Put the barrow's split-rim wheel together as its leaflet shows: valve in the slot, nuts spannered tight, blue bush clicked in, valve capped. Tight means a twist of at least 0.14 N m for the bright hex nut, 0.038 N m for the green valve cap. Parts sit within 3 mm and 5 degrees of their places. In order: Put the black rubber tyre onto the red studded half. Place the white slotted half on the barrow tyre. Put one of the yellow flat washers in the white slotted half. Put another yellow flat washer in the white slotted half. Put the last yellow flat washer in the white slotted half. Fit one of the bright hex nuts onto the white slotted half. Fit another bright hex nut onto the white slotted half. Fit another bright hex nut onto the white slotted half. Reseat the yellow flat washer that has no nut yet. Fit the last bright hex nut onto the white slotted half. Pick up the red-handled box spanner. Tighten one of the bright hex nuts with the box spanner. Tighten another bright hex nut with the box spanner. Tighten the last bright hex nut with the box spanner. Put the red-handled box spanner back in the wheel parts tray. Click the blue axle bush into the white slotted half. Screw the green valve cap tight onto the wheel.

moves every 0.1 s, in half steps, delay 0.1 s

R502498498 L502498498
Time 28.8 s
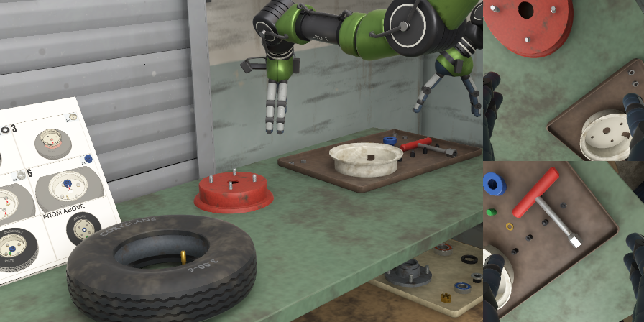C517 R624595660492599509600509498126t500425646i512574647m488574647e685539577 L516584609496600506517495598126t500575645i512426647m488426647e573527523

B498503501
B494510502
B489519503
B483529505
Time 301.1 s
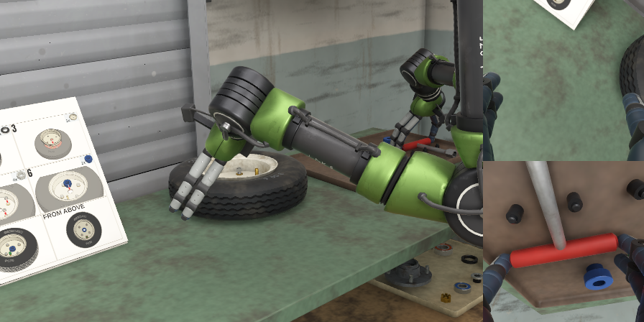C517 R609621680480594528414497449110t500436645i512563647m488563647e629556573 L479588512454581536536480591126t500575646i512426646m488426646e573573442

hold
Rt500503500i500495500
Ri500498501m500500501
Rt500504501i500496501m500499500
hold
R502486498498500498500t500505501i500495501m500498500
R502470498495500497500i500494501
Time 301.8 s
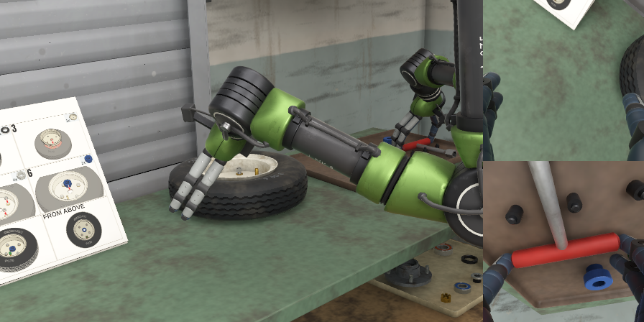C517 R609621680480594528414497449104t500439645i512562646m488558647e629556573 L479588512454581536536480591126t500575646i512426646m488426646e573573442

R502452498493500495500
R501442496491500494500i500495501
R503430493488500492500
R506416489485500489500
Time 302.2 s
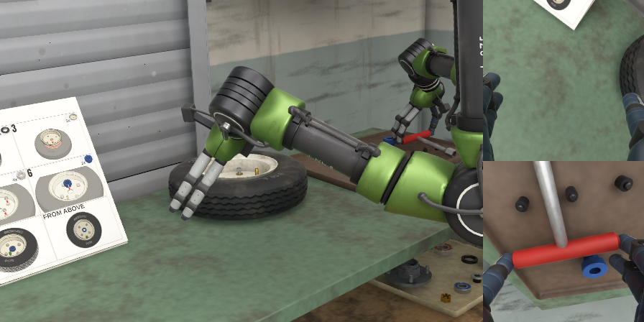C517 R609614679482595524414497449104t500439645i512562646m488557647e629555574 L479588512454581536536480591126t500575646i512426646m488426646e573573442

R509408486481500488500
R514408481481500486500
R517418474478500484500
R520432469478500484500
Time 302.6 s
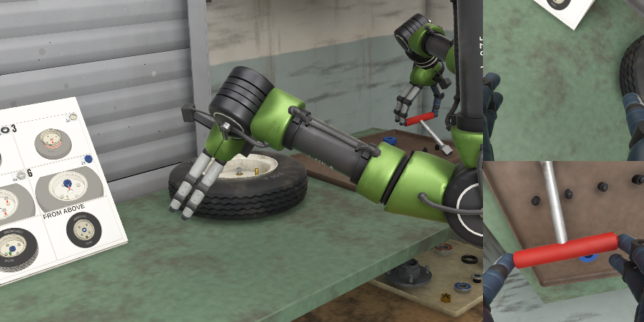C517 R611601677489598515414498449104t500439645i512563646m488557647e628552577 L479588512454581536536480591126t500575646i512426646m488426646e573573442

R522448467478500484500
R525466464479500486500
R522480469483500487500
R514490479488500492500
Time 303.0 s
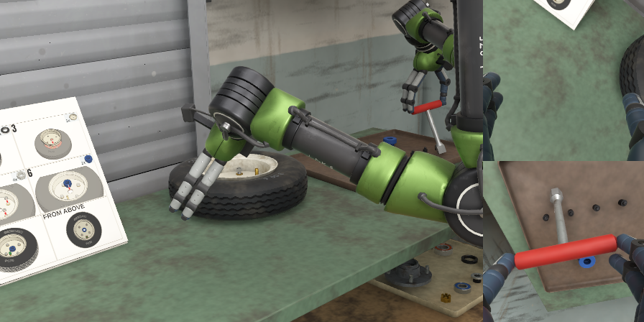C517 R615593672497600504414500450103t500439645i512563646m488557647e627550579 L479588512454581536536480591126t500575646i512426646m488426646e573573442

R508494488
hold
hold
hold
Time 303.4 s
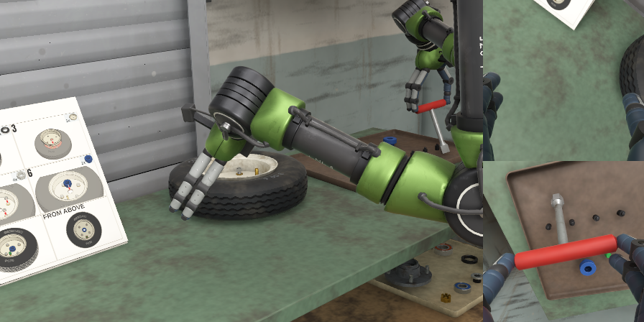C517 R616592670500600500414500449103t500439645i512563646m488557647e626550579 L479588512454581536536480591126t500575646i512426646m488426646e573573442

R500504498
R501508494
R507504486
R517498476
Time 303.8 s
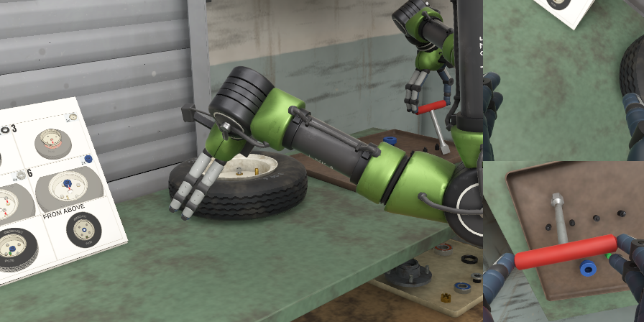C517 R616593670500600500414500450103t500439645i512563646m488557647e626550579 L479588512454581536536480591126t500575646i512426646m488426646e573573442

R524490470
R528490466
R528490466
R527492464
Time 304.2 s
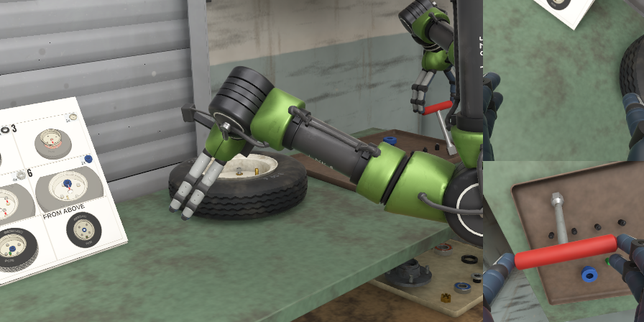C517 R620592666500600500414500449103t500439645i512563646m488557647e628553576 L479588512454581536536480591126t500575646i512426646m488426646e573573442

R526494466
R526496466
R519494476
R511490485
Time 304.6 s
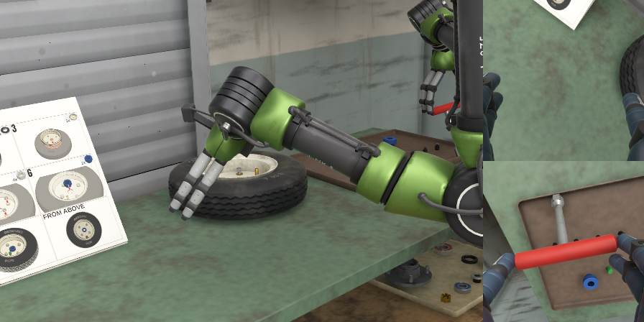C517 R624592661500600500414500449103t500439645i512563646m488557647e631557571 L479588512454581536536480591126t500575646i512426646m488426646e573573442

R505488493
hold
hold
hold
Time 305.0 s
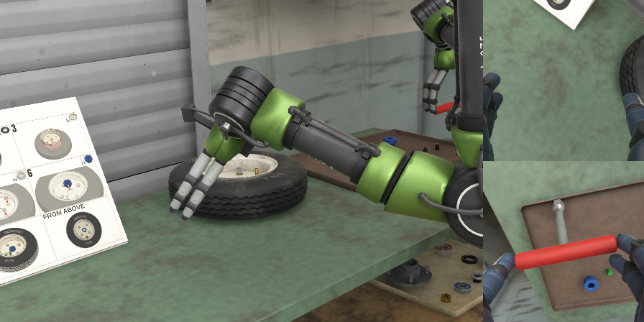C517 R625591659500600500414500450103t500439645i512563646m488557647e631558570 L479588512454581536536480591126t500575646i512426646m488426646e573573442

R495498503
R491500508
R491504508
R496508503
R507506492
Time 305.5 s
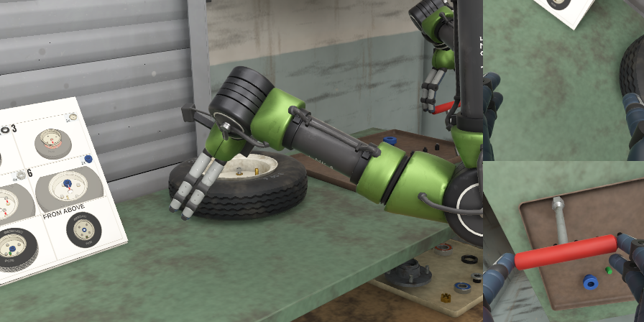C517 R624591661500600500414500450103t500439645i512563646m488557647e631557571 L479588512454581536536480591126t500575646i512426646m488426646e573573442

R514502481
R521496473
R524492470
R524492470
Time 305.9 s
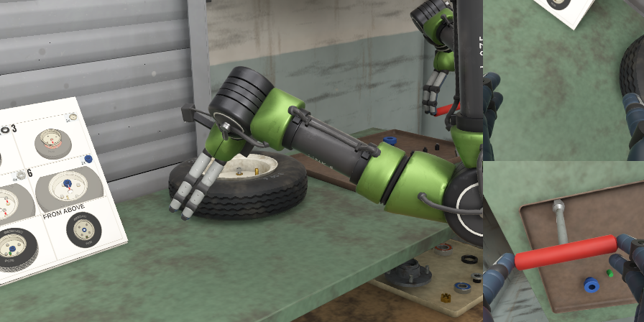C517 R625592659500600500414500450103t500439645i512563646m488557647e632558569 L479588512454581536536480591126t500575646i512426646m488426646e573573442

R524494470
R523494473
R521496473
R513492483
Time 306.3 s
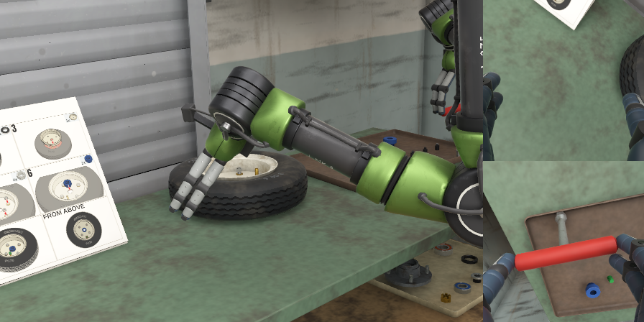C517 R629591655500600500414500449103t500439645i512563646m488557647e634561565 L479588512454581536536480591126t500575646i512426646m488426646e573573442

R505490493
hold
hold
R500496498
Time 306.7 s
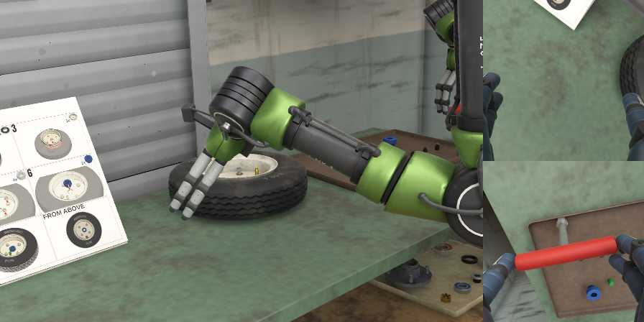C517 R630590653500600500414500450103t500439645i512563646m488557647e634562564 L479588511454581536536480591126t500575646i512426646m488426646e573573442

hold
hold
R502478498t500510502i500488502m500494501
R497456496t500520501i500480502m500486501
R478428490500494500500t500531499i500472501m500479500
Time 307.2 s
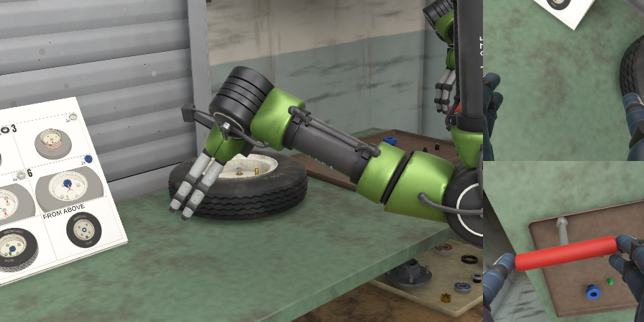C517 R630590653500600500414500449103t500440646i512562646m488557647e634562565 L479588512454581536536480591126t500575646i512426646m488426646e573573442

R451412480500488502500t500529499i500471501
R413412467500482502500t500525499i500471501m500489499
R380422455498478502500t500516500i500474502m500502500
R358440446498476502500t500510500i500478502m500509500
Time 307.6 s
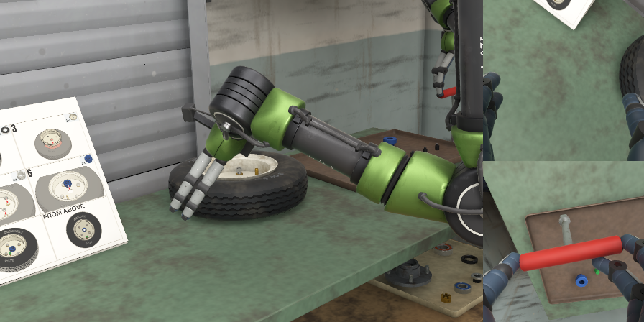C517 R624578651499600500416500445089t500446646i512566645m488538647e631560567 L479588512454581536536480591126t500575646i512426646m488426646e573573442

R345454440498474502500t500506501i500480503m500513500
R340468439498474502500t500504501i500483503m500512500
R338478438499474504500t500503501i500485503
R338484440499474504500t500503500i500487502
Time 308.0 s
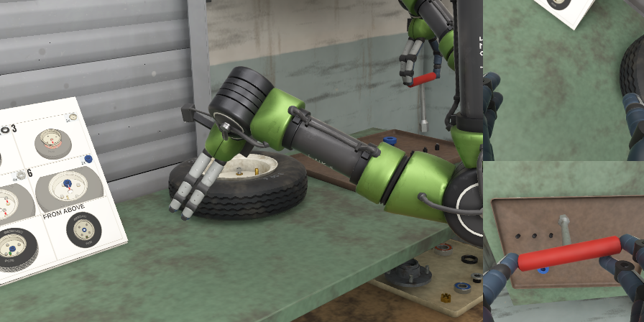C517 R600570642499600500425499434096t500443645i512565645m488548648e622558565 L479588512454581536536480591126t500575646i512426646m488426646e573573442

R338488438499474504500i500489501m500503499
R338492440501474504500t500506501i500485502m500500499
R338496438501474504500t500509501i500487502m500498500 L498498502
R338498438501474504500t500508501i500488502m500499500 L491492524498506500500
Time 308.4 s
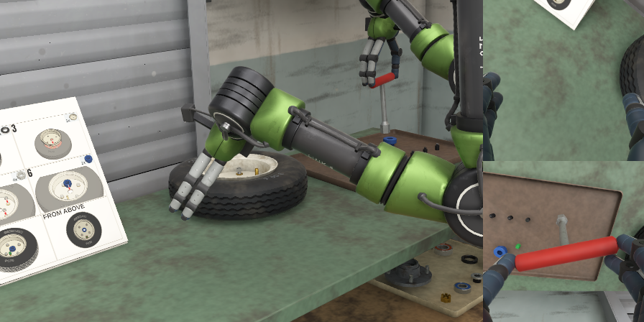C517 R574568633497600499435498424100t500440645i512562646m488552647e611556562 L479588511454581536536480591126t500575646i512426646m488426646e573573442

R338498438499474504500t500506501i500490501m500501500 L478486552495512503500
R336500440499474504500t500505501i500490501m500502500 L461476588491522504500
R336502440499474504500t500504501i500491501m500503500 L448470615487528505500
R336502440501474504500i500492501 L440464635487532505500
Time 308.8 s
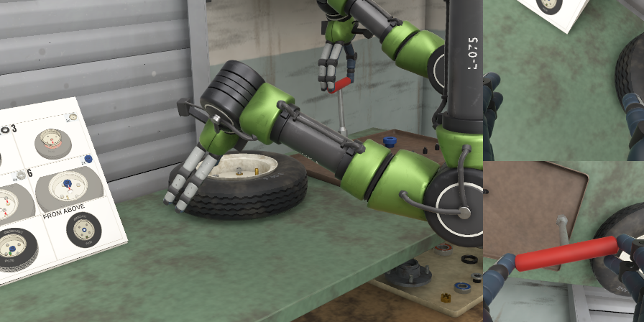C517 R548568623496600499446497416100t500440645i512562646m488552647e599551559 L476587518455582537541483589126t500575646i512426646m488426646e566573445

R338502440501474506500t500505501 L438462646485534505500
R340502439501474506500t500509501i500488502m500498500 L437460648487536507500
R342502439501474506500t500511501i500486502m500496500 L439460648487536507500
R347502442501476506500t500512501i500485502m500495500 L442460641487534507500
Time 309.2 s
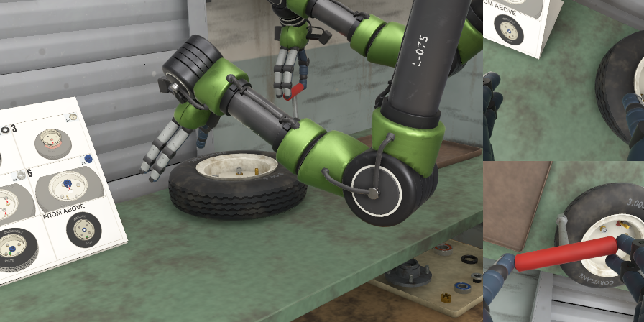C517 R522569614495600498459496409101t500440645i512562646m488554647e586543556 L465582540460583537557491582126t500575646i512426646m488426646e544571459

R358500446501478504500t500510501i500487502m500497500 L447464628489532506500
R384500455501482504500t500507501i500488502m500501500 L458470603491526506500
R415498465501486504500t500506501i500489502m500503500 L471478576495520503500
R451498480t500505501i500490502m500504500 L485484544
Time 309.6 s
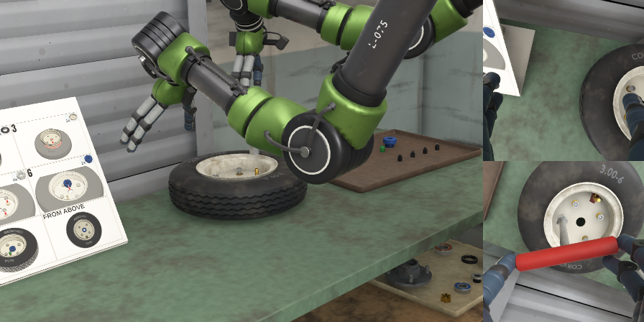C517 R498569605494600498471496404098t500441645i512563646m488550647e573531553 L456577562464585539571498570126t500575646i512426646m488426646e527561476

Rt500504501
R497496496500498502500i500491501m500503500 L504494507500502502500
Rt500505501i500490501m500501500
Rt500509501i500487501m500497500
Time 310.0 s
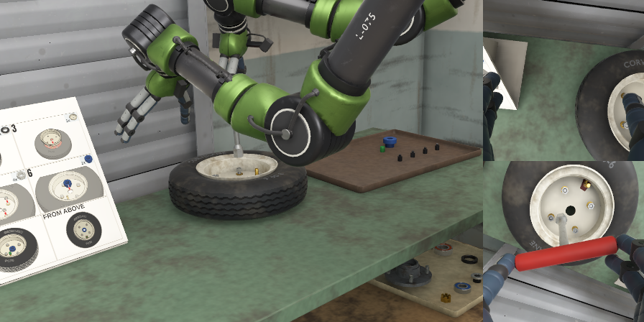C517 R491569603493600498474496403101t500440645i512562646m488553647e570526552 L454575567465585539574500567126t500575646i512426646m488426646e523557480

Rt500513501i500484502m500494500 L502498500
Rt500514501
Rt500512501i500486502m500497500
R506498501t500508501i500488502m500501500
